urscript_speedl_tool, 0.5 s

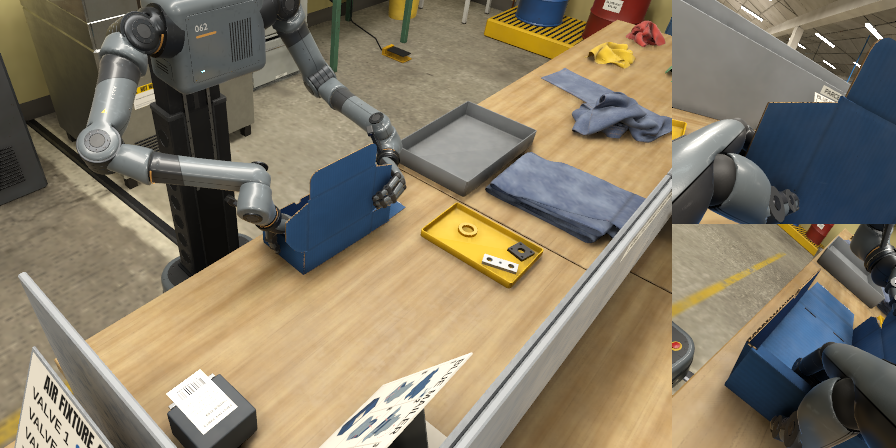R -94 957 1009, -7 100 -7, 68 10 72, 16, tips 17 42 122, 26 74 124, 6 75 124, -15 73 121. L 148 862 1118, -57 39 -72, -69 24 68, 0, tips 18 -41 123, 24 -56 124, 6 -52 125, -13 -49 122. Base. Camera 1804, 4 65 76, 100 -5 0

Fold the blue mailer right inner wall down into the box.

speedl(in_tool([0.000, -0.003, 0.000, -0.56, -0.01, 0.01]), a=5) # right
rq_move(255) # right
set_thumb([0.000, 0.002, 0.002]) # right
set_index([0.000, -0.005, -0.001]) # right
set_middle([0.000, -0.006, 0.000]) # right
set_ring([0.000, -0.003, 0.000]) # right
speedl(in_tool([0.000, 0.000, 0.000, 0.00, 0.00, 0.00]), a=5) # left
rq_move(255) # left
set_thumb([0.000, 0.000, 0.000]) # left
set_index([0.000, 0.000, 0.000]) # left
set_middle([0.000, 0.000, 0.000]) # left
set_ring([0.000, 0.000, 0.000]) # left
set_base([0.000, 0.000, 0.000])
